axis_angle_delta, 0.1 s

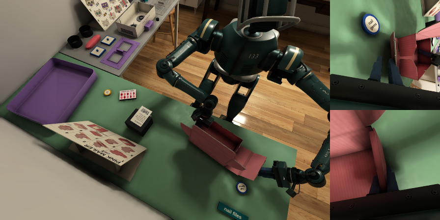R 475 -20 806, 44 -3 -90, -14 -99 -4, 9. L 528 340 842, 22 -73 -65, -40 -68 62, 15. Base. Camera 849 40 1720, -38 -28 -88, -53 85 -4

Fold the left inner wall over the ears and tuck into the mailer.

right position: 0.2 0.2 -0.2; rotation: -0.79 -0.53 0.30 1.7; gripper: 0.8
left position: -0.1 -4.0 3.3; rotation: 0.90 -0.18 0.41 1.2; gripper: 5.0
base: 0.0 0.0 0.0
